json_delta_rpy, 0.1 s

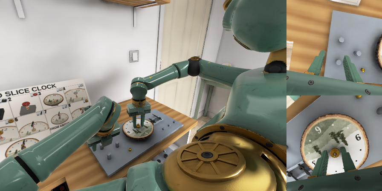R 523 -15 62, 0 0 -100, 33 94 0, 30. L 485 206 92, 40 -3 -92, -9 -100 0, 45. Base. Camera 85 354 483, 68 -61 -41, -66 -75 3

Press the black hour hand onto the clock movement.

{"right": {"position": {"x": -0.1, "y": -0.4, "z": -0.2}, "rotation": {"roll": 0.0, "pitch": 0.0, "yaw": 8.3}}}
